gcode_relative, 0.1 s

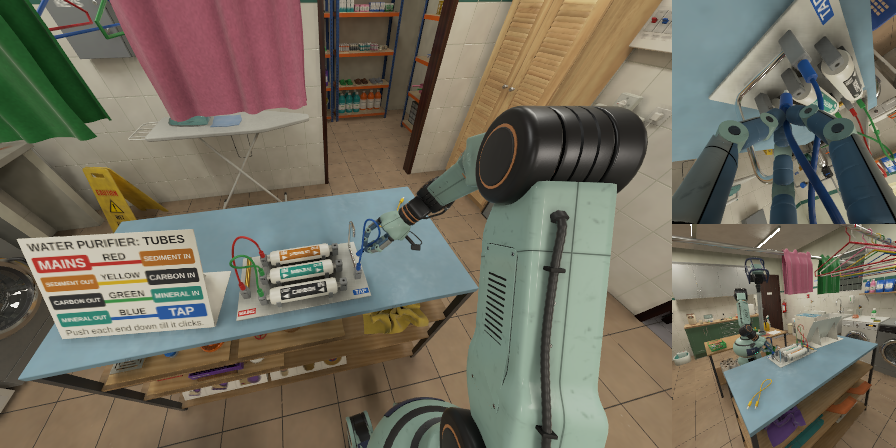R 472 2 125, 8 63 -77, -30 76 58, 2, tips 0 -7 149, 11 5 149, -7 3 148. Base. Head -12 46. Camera 50 194 687, 68 -14 -72, -20 -98 0

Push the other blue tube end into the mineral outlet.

G91 G1 X-3.9 Y-3.0 Z1.3 A-1.3 B1.5 C-3.8 S15.7
